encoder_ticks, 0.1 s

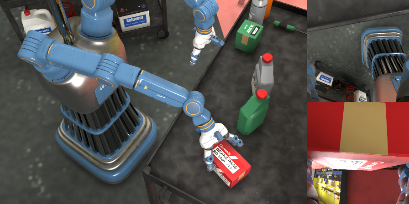R joints -13 81 -4 31 -49 38 -42, 798 -62 913, 68 -13 -72, 19 98 0, 115, tips 0 -70 116, 15 68 118, -15 68 118. L joints -1 31 -9 94 -19 55 95, 501 257 968, 0 0 -100, 0 -100 0, 115, tips 0 72 116, 15 -71 117, -15 -71 117. Torso joints 150. Camera 1012 -610 2155, -37 39 -84, 79 60 -7
1901,2965,1998,2403,1495,2477,1570,115,0,-70,116,15,68,118,-15,68,118,2031,2396,1945,3121,1833,2671,3125,115,0,72,116,15,-71,117,-15,-71,117,150

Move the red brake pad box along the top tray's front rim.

1910,2993,2010,2351,1503,2490,1544,108,0,-67,116,15,64,118,-15,64,118,2031,2396,1945,3121,1833,2671,3125,115,0,72,116,15,-71,117,-15,-71,117,150
